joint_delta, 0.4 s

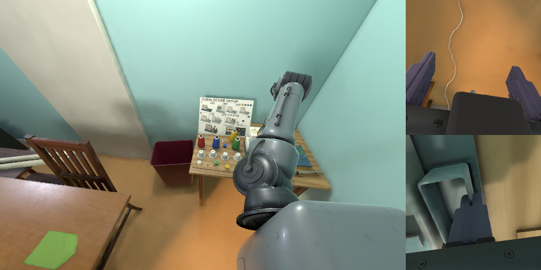R joints 49 123 -142 92 -2 19 67, -168 -676 57, -2 0 -100, 6 100 0, 2. L joints 15 -9 -29 82 -4 -99 34, 463 -8 9, 0 0 -100, 0 -100 0, 94. Torso joints 411. Base. Head -86 44. Camera 166 -82 799, 5 -72 -69, -100 -7 0

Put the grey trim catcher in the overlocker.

R516502484505512494498499 L500501502502499498499500 B500500500
